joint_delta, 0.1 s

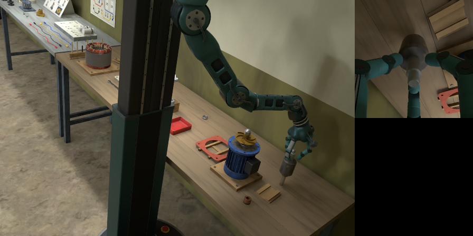R joints -69 32 55 -24 -54 -142, 309 483 170, 0 0 -100, -78 -62 0, 39, tips 0 -27 152, 24 14 152, -24 14 153. Torso joints 842. Base. Camera 907 -708 986, -65 57 -51, 59 80 13

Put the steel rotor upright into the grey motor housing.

R500499501500500500498t500502500i499499500m502499500 B500500500
